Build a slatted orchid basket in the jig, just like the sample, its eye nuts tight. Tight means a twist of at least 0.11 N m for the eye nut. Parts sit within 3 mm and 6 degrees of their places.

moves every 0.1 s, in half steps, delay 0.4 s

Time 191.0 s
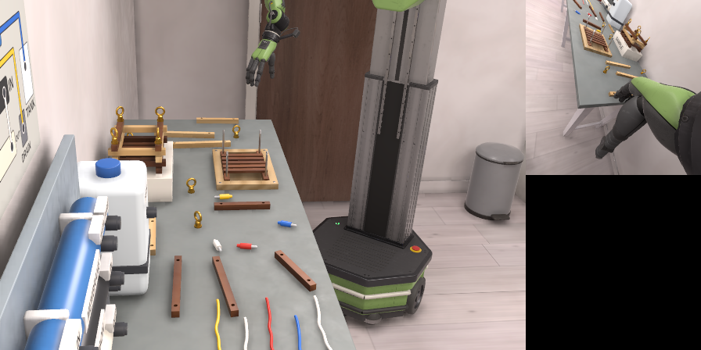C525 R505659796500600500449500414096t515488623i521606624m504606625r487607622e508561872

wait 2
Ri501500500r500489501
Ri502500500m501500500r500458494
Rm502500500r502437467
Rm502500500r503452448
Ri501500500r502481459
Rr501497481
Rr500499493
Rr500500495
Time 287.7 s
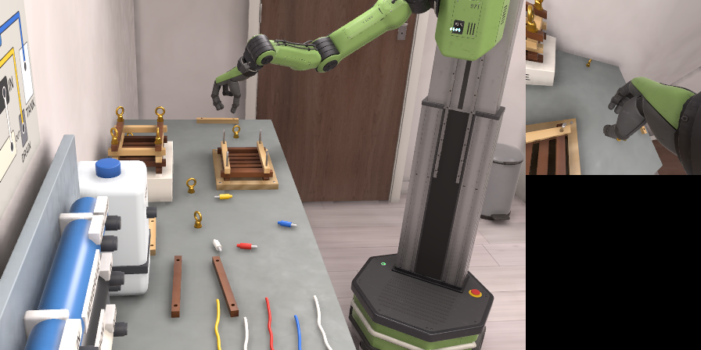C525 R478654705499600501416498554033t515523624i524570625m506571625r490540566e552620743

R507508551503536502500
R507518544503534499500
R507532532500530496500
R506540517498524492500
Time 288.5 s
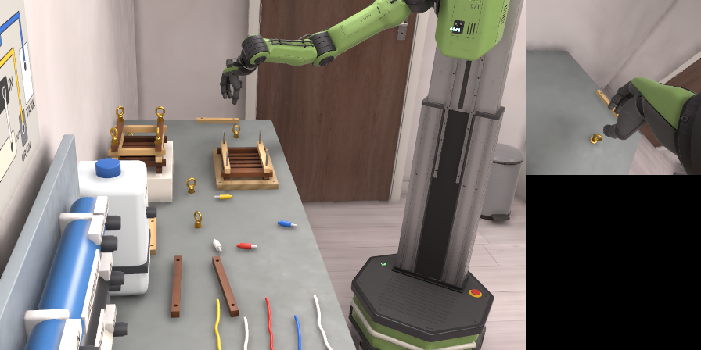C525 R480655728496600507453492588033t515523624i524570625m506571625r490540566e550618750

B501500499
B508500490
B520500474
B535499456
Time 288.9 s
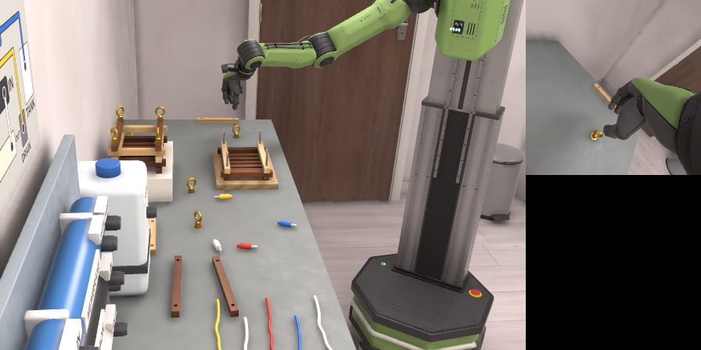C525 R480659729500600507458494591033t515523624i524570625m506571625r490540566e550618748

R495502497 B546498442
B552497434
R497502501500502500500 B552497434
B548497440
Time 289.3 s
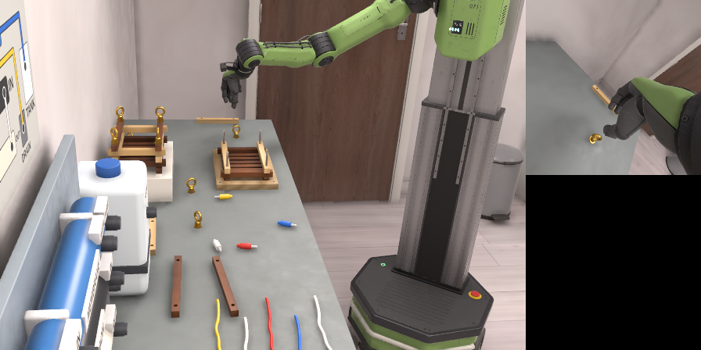C525 R479659732500600507461494592033t515523624i524570625m506571625r490540566e549618749

B540498451
R502498501 B527499467
R502498499 B513499485
R505496497500498500500
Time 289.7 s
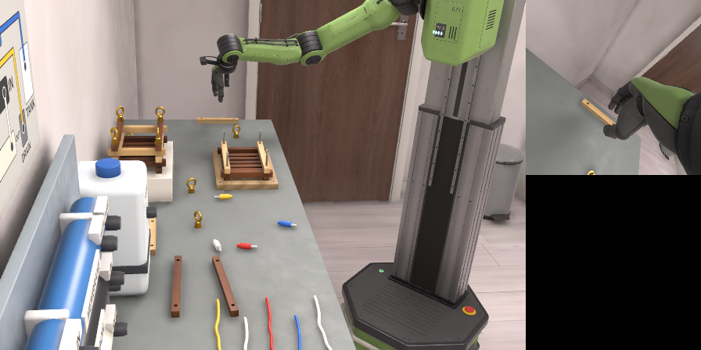C525 R468659748501600507478493597033t515523624i524570625m506571625r490540566e540618753

R506496499
R504498501500500500500
hold
hold
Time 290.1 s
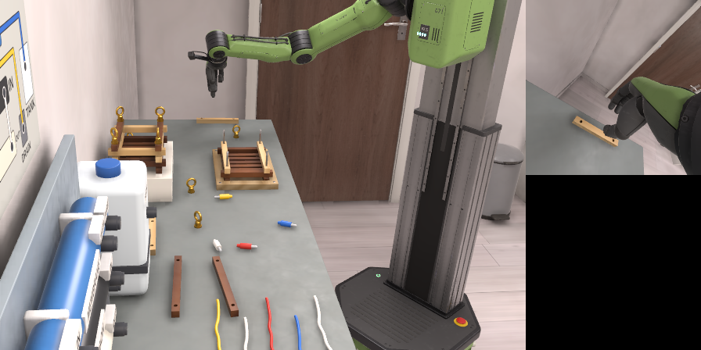C525 R462659759502600507489493599033t515523624i524570625m506571625r490540566e535618755

R500520502t500502500m500499500
R503540505t500506499i500498500m500497499r500500499
R505558507498502502500t500502500i500499500m500499500r500500501
R503564507t500506499i500497500m500496499r500500499
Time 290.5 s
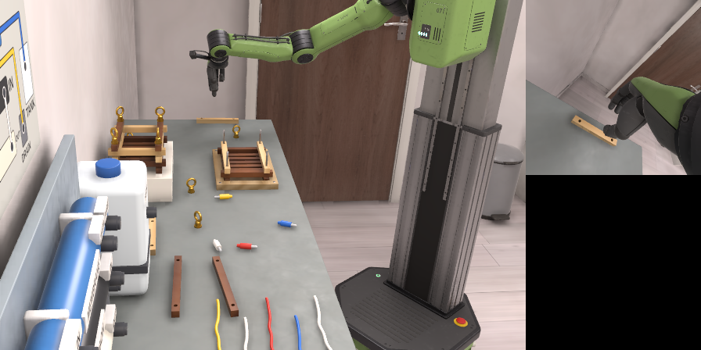C525 R463659759502600507489494599033t515523624i524570625m506571625r490540566e535618755

R501566506498500502500t500500501i500499500m500499500r500500501
R501564504496500501500t500498500m500501500
R502556502496500501500i500501500
R500544500495498503500t500498500
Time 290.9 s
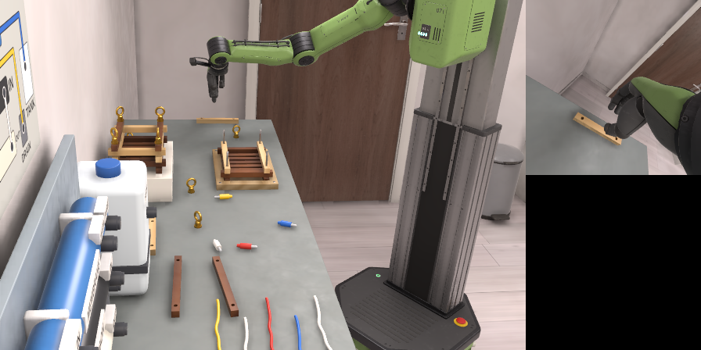C525 R463666760502600506489494599027t515527624i524569625m506569625r490540565e536620754

R500534498
R500524500498500502500
R500512500
hold
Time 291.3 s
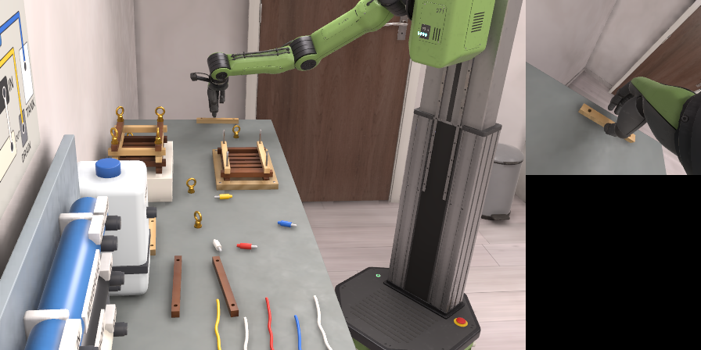C525 R464680761501600503489497599028t515526624i524568625m506569625r490540566e538622752

hold
hold
Rt500505501i498497501m498497501
hold
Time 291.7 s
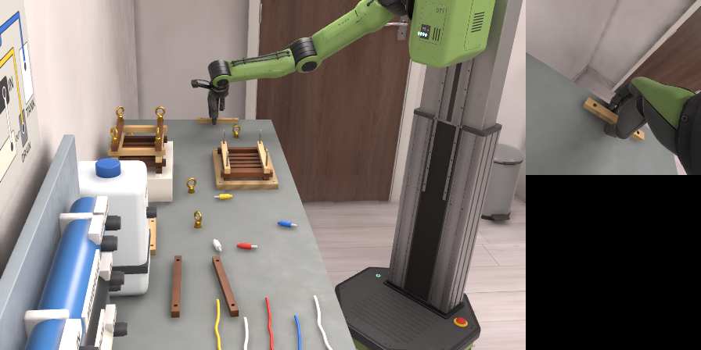C525 R463685761500600501489499599029t515525624i524569625m506569625r490540566e538623751

Rt501506500
Rt501507499i499497500m499497500
Ri500497500m500497500
Ri500497500m500496500
R500500500t500501500i500496500m500496500
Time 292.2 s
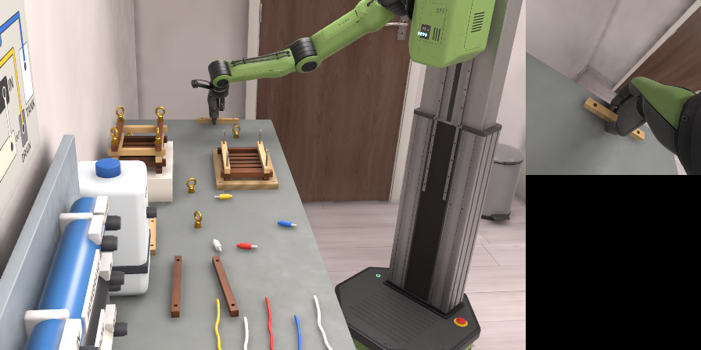C525 R463685760500600501489499599022t515529625i522566626m504567626r490540566e538623751

Rt500503500m500496500
Rt500505499i499496499m500496499
Rt500508499i499495499m500495499
Rt500509498m500494498
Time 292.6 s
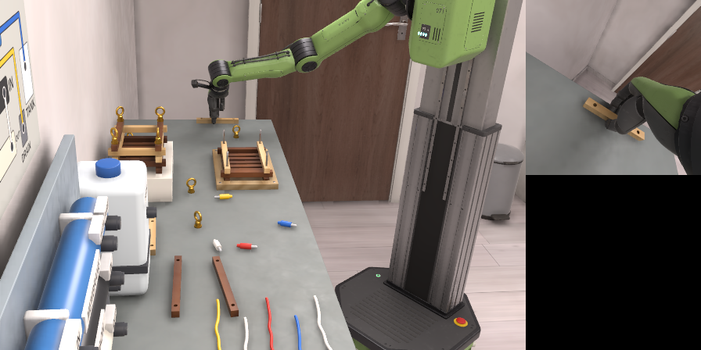C525 R463685761500600501489499599014t516534624i522563626m504563626r490540566e538623751

Rt500510497m500494497
R500498500t499508498
R500478500502500498500
R500452500504502499500
R495428503504506499500
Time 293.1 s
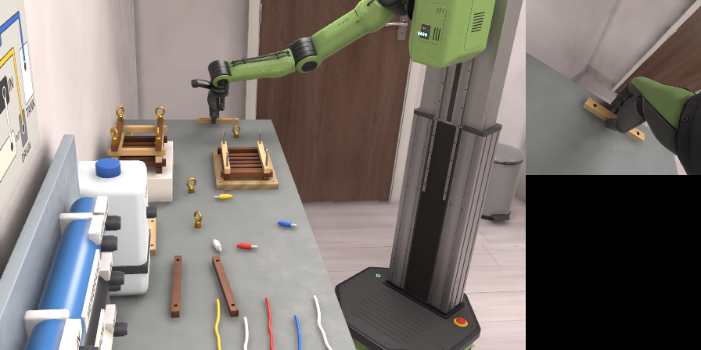C525 R463685761500600501489499599012t516534625i521561627m504561627r490540566e538623751

R494414507504512499500
R493414513500522498500
R493424521498530498500
R495440523496534499500
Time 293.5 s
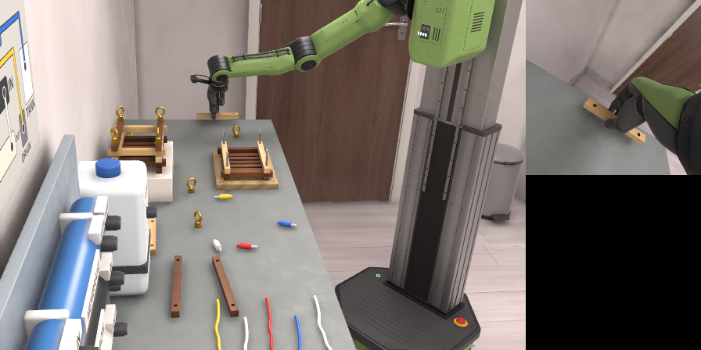C525 R463679761501600503490497599012t515534625i521561627m503560626r490540566e538623752

R499454522494534499500
R502466519493534496500
R506470518493534496500
R509472514493534496500
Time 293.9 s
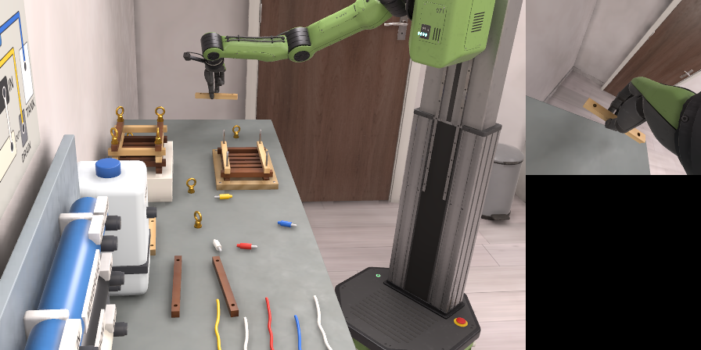C525 R462662764502600503507497600012t515534625i521561627m503560626r490540566e533615752

R512476513493532496500
R512478511491530496500
R513482507493524494500
R510488502497514497500
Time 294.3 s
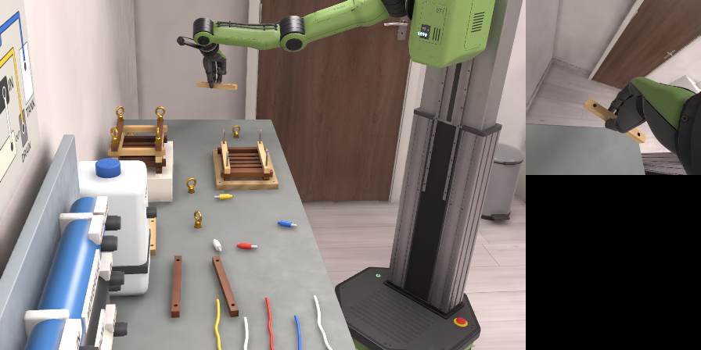C525 R462655768504600496532502595012t515534625i521561627m503560626r490540566e527606750

hold
hold
hold
B499500503
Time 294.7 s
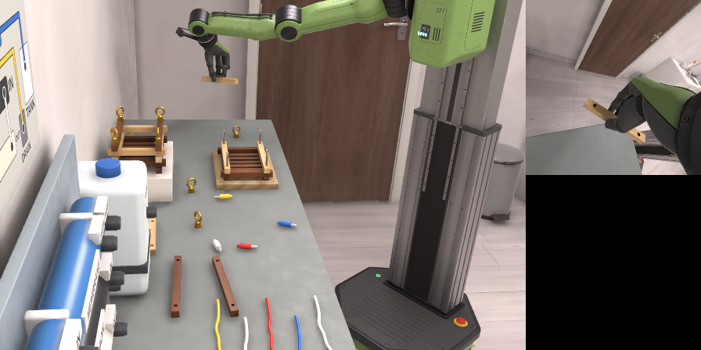C525 R465650769506599490550506586012t515534625i521561627m503560626r490540566e523598748

B494500512
B488500524
R503498497 B482500534
B478499543
R502498499 B473499552
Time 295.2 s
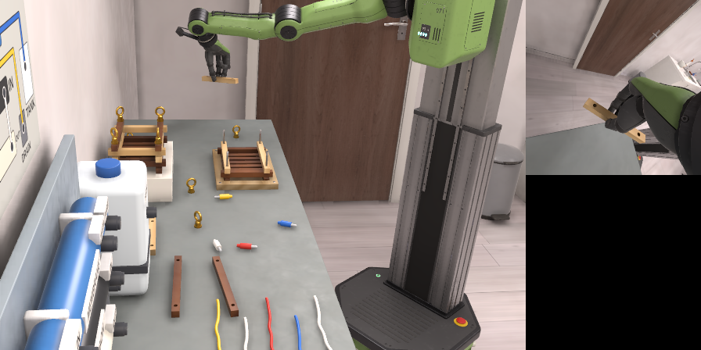C525 R464650768506599490550506586012t515534625i521561627m503560626r490540566e523597748

R501500498 B469499559
B466499565
B465499570
R501498498 B465498573
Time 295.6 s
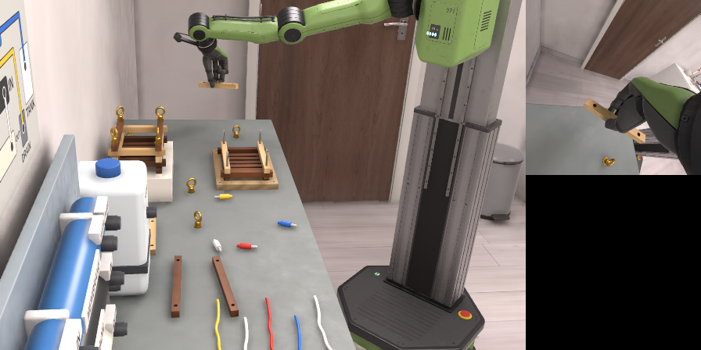C525 R464650749507599491538506592012t515534625i521561627m503560626r490540566e525597739

B466498573
B467499569
B470499562
R499500504 B474499557
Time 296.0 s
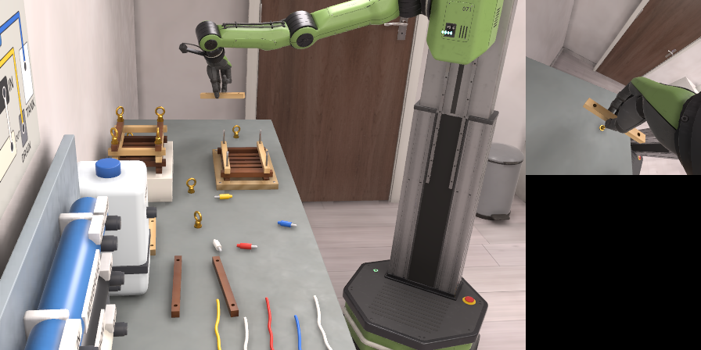C525 R471650723509599492518506598012t515534625i521561627m503560626r490540566e531597725

B478500548
B483500536
B489500525
R499500501499500499500 B495500513
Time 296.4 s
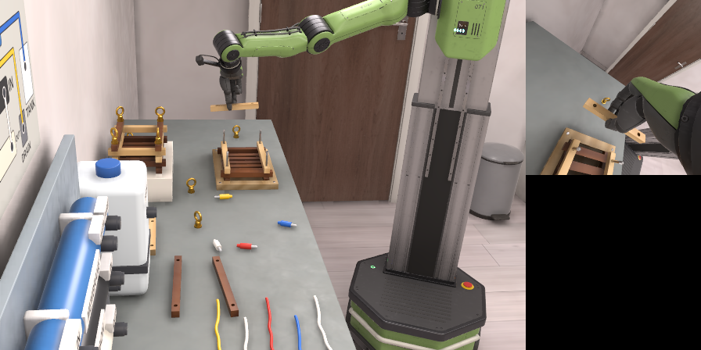C525 R482650697510599494498506600012t515534625i521561627m503560626r490540566e541597712

R497500503
hold
hold
hold
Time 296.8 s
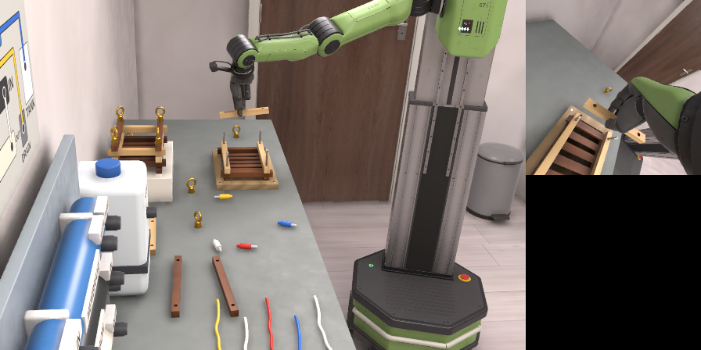C525 R489650687511599495488506599012t515534625i521561627m503560626r490540566e547597706

hold
hold
hold
hold
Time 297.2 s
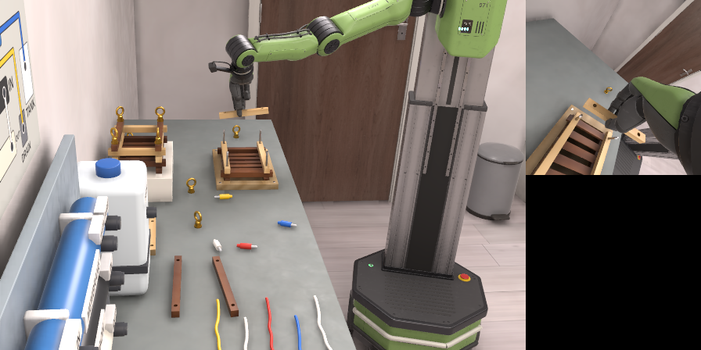C525 R488650687512599495488506599012t515534625i521561627m503560626r490540566e547597706

hold
R500510497502498506500
R500522494505496512500
R501530492504494515500
R499530490504492517500
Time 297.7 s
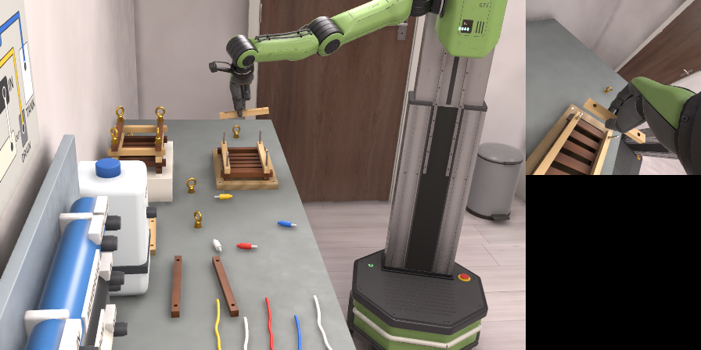C525 R488650687511599495488506599012t515534625i521561627m503560626r490540566e548597705

R499524493503494516500
R502518496502496512500
R500510497
R502506499500498503500
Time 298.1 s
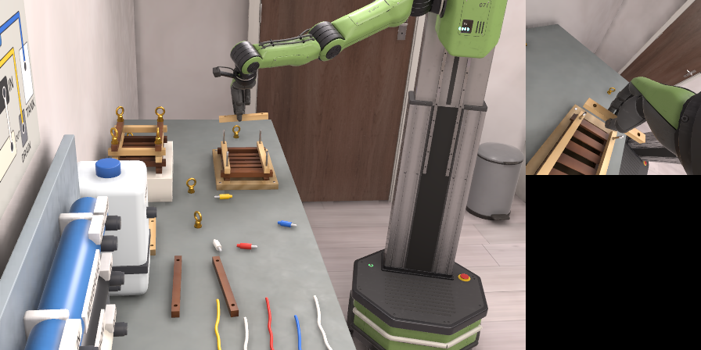C525 R488654686505600498485503599012t515534625i521561627m503560626r490540566e549601706

hold
hold
R500498500
hold
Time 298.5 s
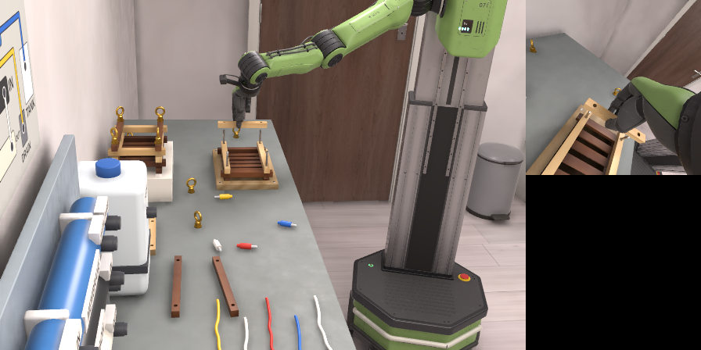C525 R488658685496600499482500598012t515534625i521561627m503560626r490540566e551607708

hold
R501502504
R502504506502500499500e500500503
R501504504e500510503
R501504502
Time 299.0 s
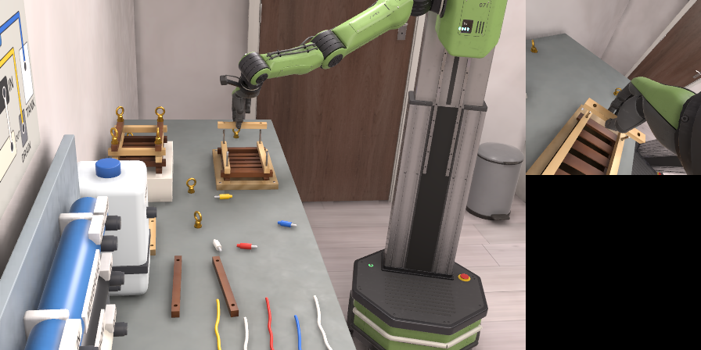C525 R488659684496600499481500598012t515534625i521561627m503560626r490540566e551607709

R498502501
R501510502
R503512500
R502512499
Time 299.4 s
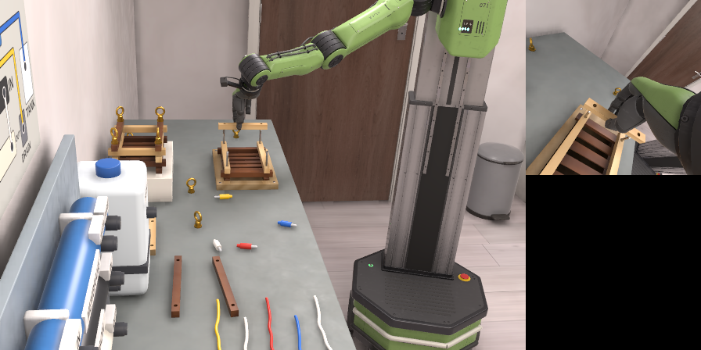C525 R488659685496600500481499598012t515534625i521561627m503560626r490540566e551608709

hold
hold
hold
hold
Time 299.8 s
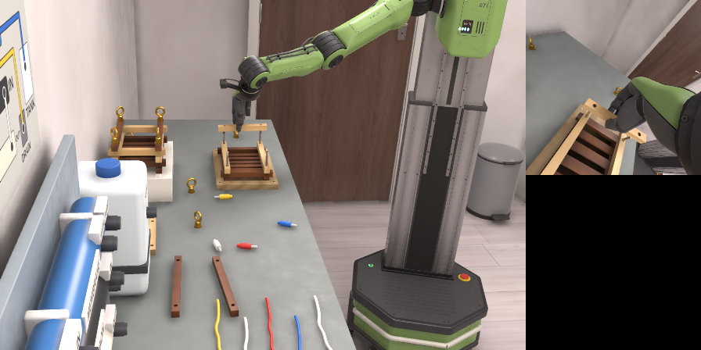C525 R488661685496600500481500598012t515534625i521561627m503560626r490540566e551608708

hold
R500512500
R500526500498500501500
R500534500
R500532500497500500500
R500528500497500500500
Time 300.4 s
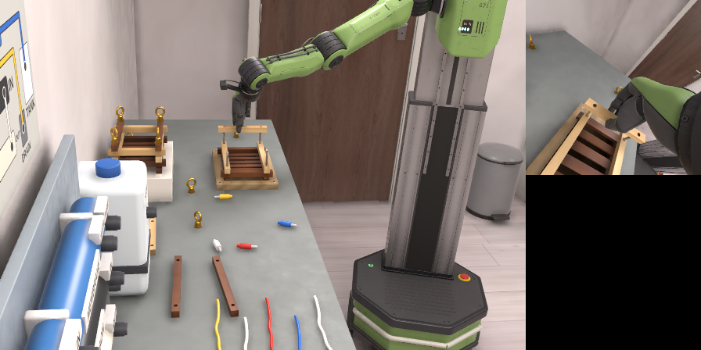C525 R488662685496600500481500598012t515534625i521561627m503560626r490540566e551608708

R500522500
R500512500498500501500
hold
hold
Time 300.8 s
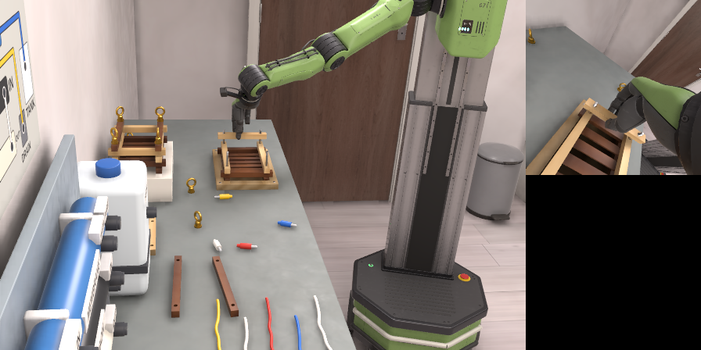C525 R488668685496600498481501598012t515534625i521561627m503560626r490540566e552609707

hold
Rt499501500i500498500m500499500
R500496500t500501500i500499500m500499500
R500494500t500499500i500502500m500501500
R500490500t500498500i499503500m500503500
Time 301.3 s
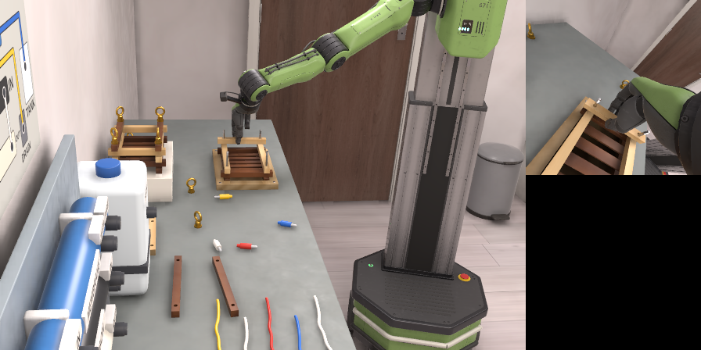C525 R488671685496600497481502598012t515534625i521561627m503560626r490540566e553609706

R502474499503500500500t500497500i499504500m500504500
R502454499504500499500t500492499i500507499m500508499
R502444490503492497500t500491499i502508499m501508500
R503444476499484496500t500494499i503505499m502505500
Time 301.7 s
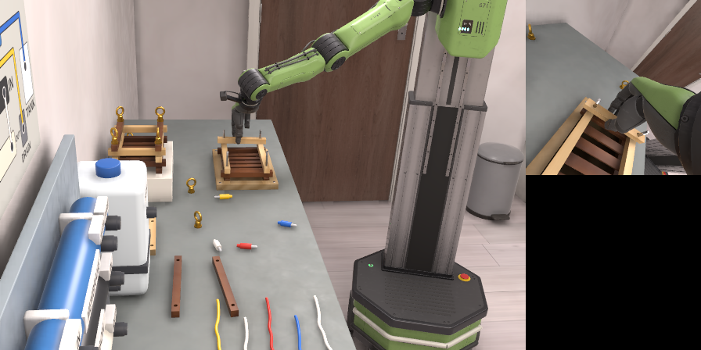C525 R488671685496600497481502598015t515532626i521562627m503561626r490540566e552609707

R506462464498474494500
R507482455496466493500i502500500m502500500
R508494451496462493500
R510496450495462494500
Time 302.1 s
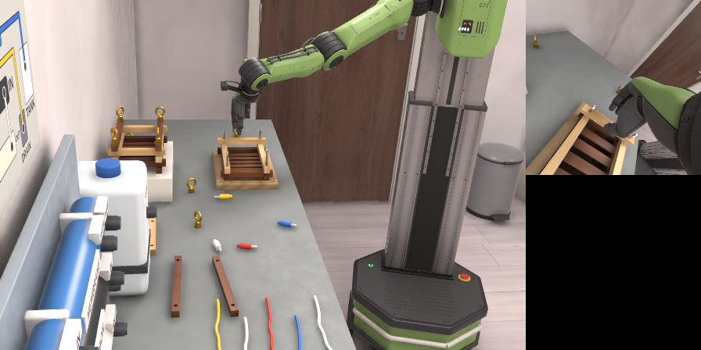C525 R488661684497600499477501597032t515524625i521570626m504570626r490540566e551608708

R511496451495462494500t500501500i500499500
R512494453496464495500
R512494453496464495500
R514494452496462495500
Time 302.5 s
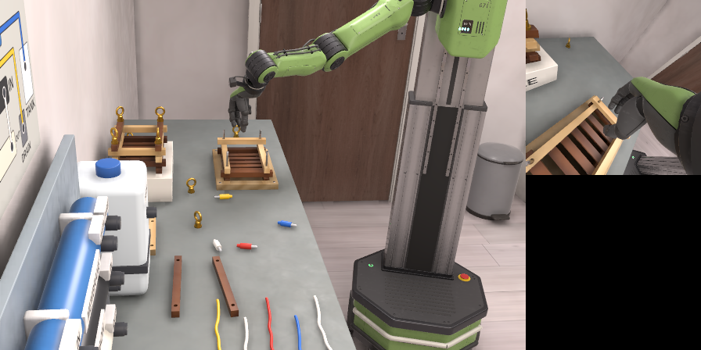C525 R490657674502600496454505589033t515523625i524571626m506571626r490540566e552609708

R514494452497462497500
R515492453499462498500
R517492455499462498500
R518492453497462500500
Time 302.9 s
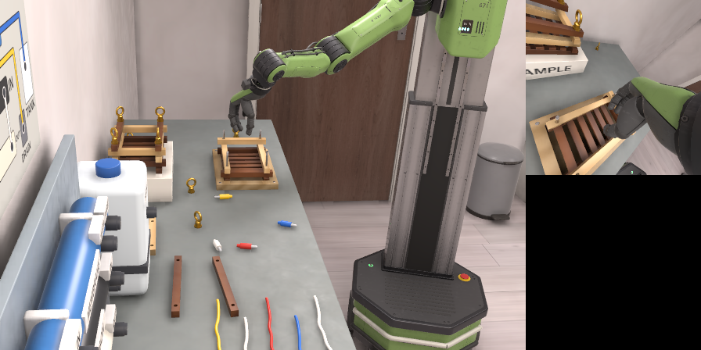C525 R493656664508600494432509573032t515524625i524570626m506571626r490540566e554611706

R518492453498462501500
R519492455498462501500
R521492456501462502500
R521490456500462503500
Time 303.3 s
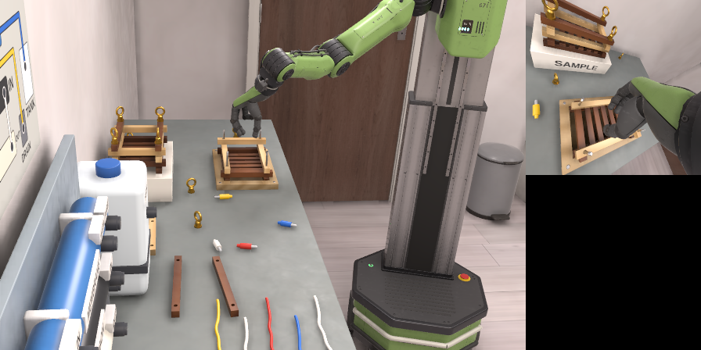C525 R496654655511599496415511551032t515524625i524570626m506570626r490540566e556613705

R521490456500462503500
R522492458501462504500
R522494458500462506500
R523496459501462507500
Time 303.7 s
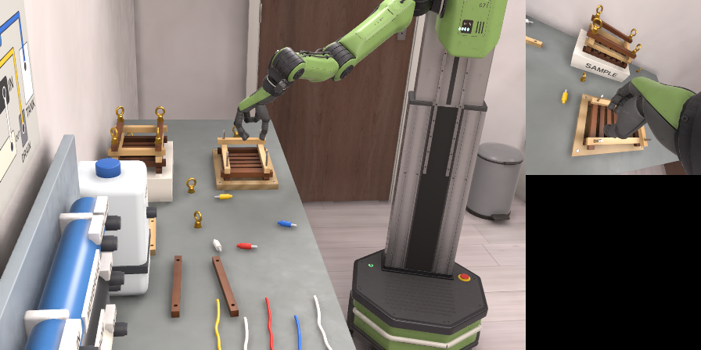C525 R501653646510599499404510525032t515524625i524570626m506571626r490540566e558615703

R523496459501462507500
R525500461501464507500
R526506460499464508500
R526516462501464510500
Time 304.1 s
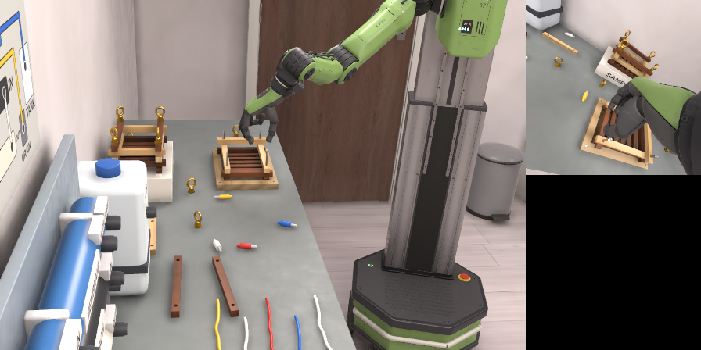C525 R505651637507600502400507497032t515524625i524570626m506571626r490540566e560617702

R524532469501470507500
R518546477500478506500
R510536487500488503500
hold
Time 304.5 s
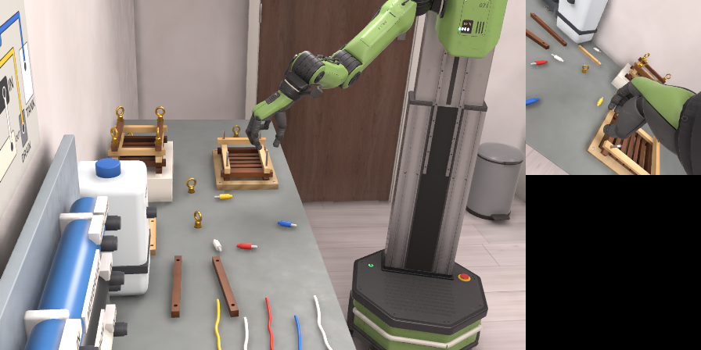C525 R510652629500600503405501470032t515524625i524570626m506570626r490540566e563620701

hold
hold
B502500499
B508500497
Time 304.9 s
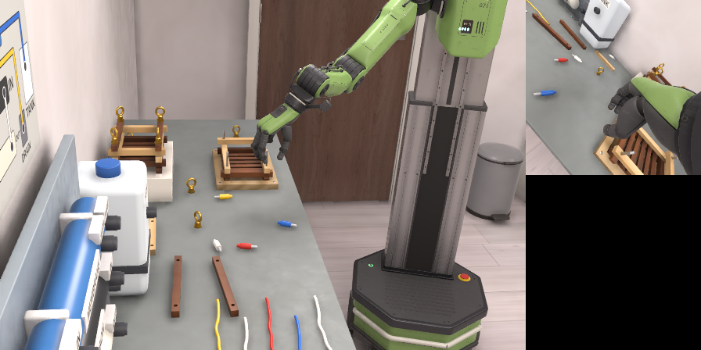C525 R513659625496600503410498457032t515524625i524570626m506570626r490540566e566623702

R502502499500500500500 B517500494
B526500491
B534500487
B542499484
R499500499 B550499481
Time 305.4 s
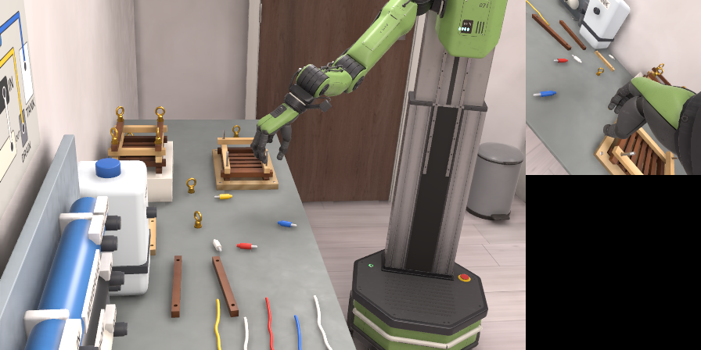C525 R512658625496600503410498458032t515524625i524570626m506570626r490540566e566623701

B556499481
B561499479
R499502499 B566499476
B569498475
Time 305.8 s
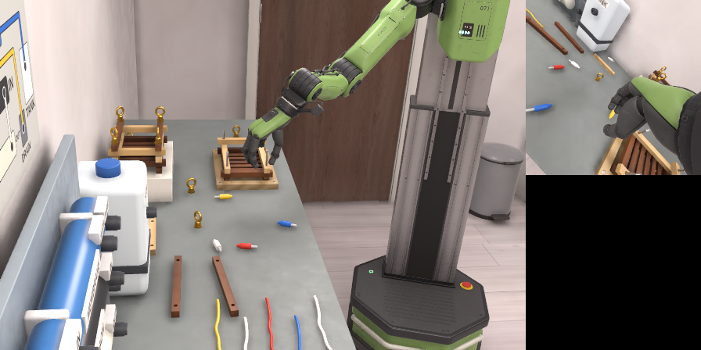C525 R506659617496600503408498461032t515524625i524570626m506570626r490540566e562624691

B571498474
B572498475
B572498476
B570498476
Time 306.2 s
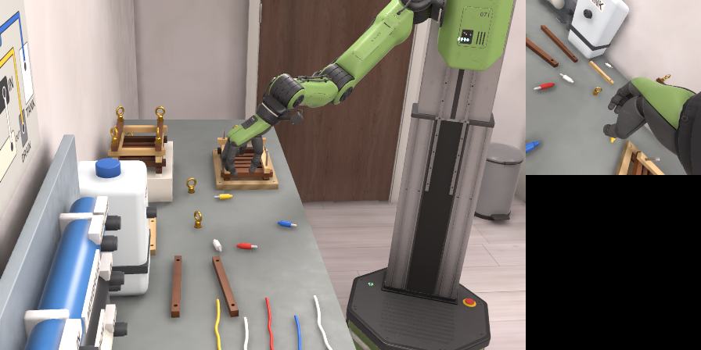C525 R493659602496600504406498467032t515524625i524570626m506570626r490540566e554623673

B567498476
B564499478
B559499480
B553499481
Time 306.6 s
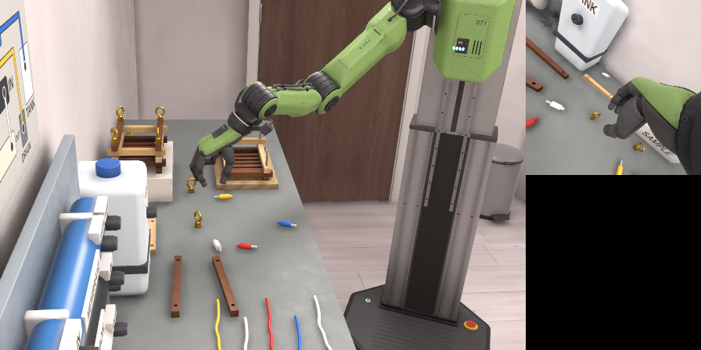C525 R476659586497600504403498474032t515524625i524570626m506570626r490540566e542623652

B546499483
R503498502 B539499487
R503496502 B531499489
B522500493
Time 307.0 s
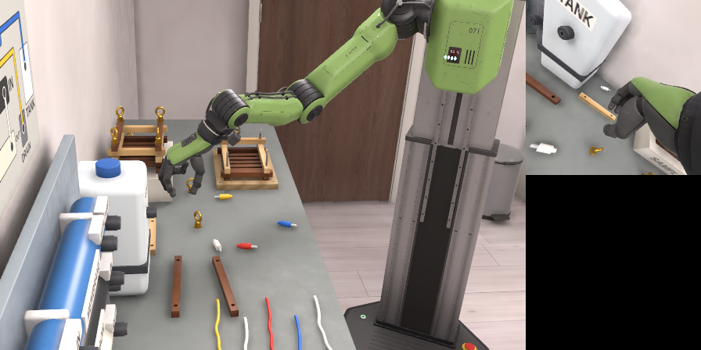C525 R460659571497600504402498480032t515524625i524570626m506570626r490540566e530623633

B513500497
hold
hold
hold
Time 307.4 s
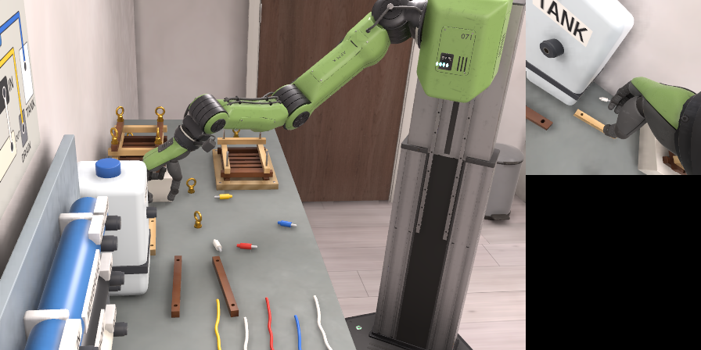C525 R449659564497600504401498485032t515524625i524570626m506570626r490540566e522623622

hold
hold
hold
hold
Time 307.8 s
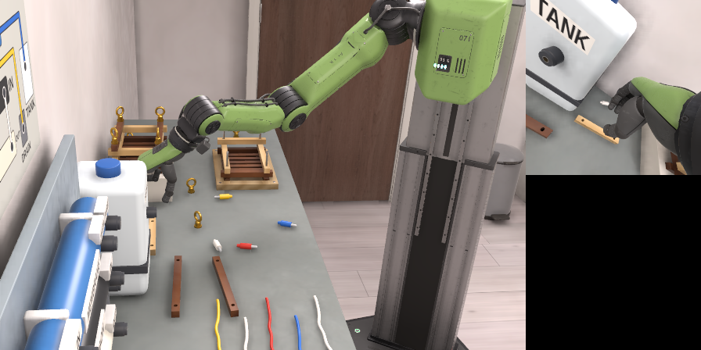C525 R447659562497600504401498485032t515524625i524570626m506570626r490540566e521623620

R499518502t500501500i500498500m500498500
R493540503498500499500
R491560503t500501500i500499500
R491566503496500500500
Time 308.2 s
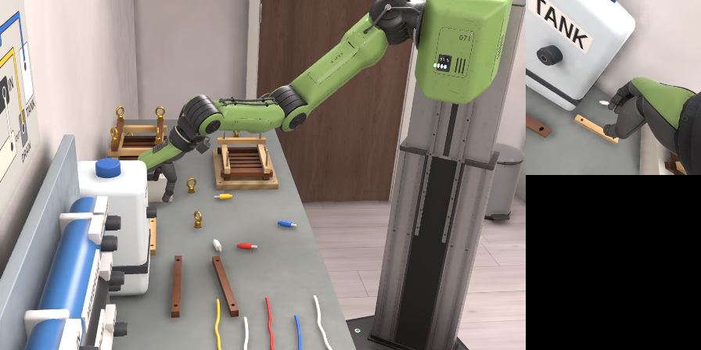C525 R447659562497600504401498485032t515524625i524570626m506570626r490540566e521623620

R493566503496498500500
R496562502
R497554501498498499500
R500546500498498499500
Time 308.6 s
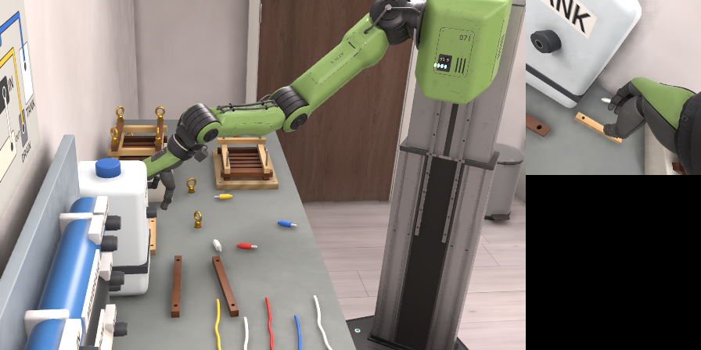C525 R446666563498600504401498485029t515524625i524568626m506569626r490540566e521624620

R501534498498498499500
R500526500
R500512500
R502504501500500500500
